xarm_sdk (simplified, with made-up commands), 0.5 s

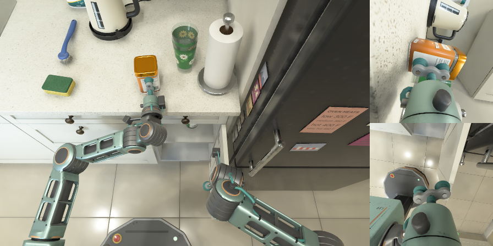R 341 -302 363, 15 6 -99, 39 -92 0, 40. L 651 -78 510, 99 12 0, 0 0 100, 40. Camera 164 -201 1178, 45 0 -89, 0 -100 0
right.set_servo_cartesian([340.6, -301.5, 362.9, -179.9, -9.1, 22.7])
right.set_gripper_position(850)
left.set_servo_cartesian([651.0, -78.4, 509.8, 90.1, 0.0, 97.0])
left.set_gripper_position(850)

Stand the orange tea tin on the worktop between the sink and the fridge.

right.set_servo_cartesian([351.7, -308.2, 361.0, -181.3, -16.4, 26.8])
left.set_servo_cartesian([593.4, -81.3, 513.3, 91.2, -0.1, 93.3])
